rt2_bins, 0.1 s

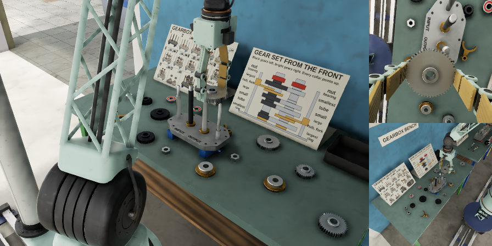R 630 225 272, -2 -2 -100, 100 3 -2, 100. Camera -160 -394 798, 61 57 -55, 69 -73 0

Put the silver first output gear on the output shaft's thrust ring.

0 134 137 127 129 127 127 125
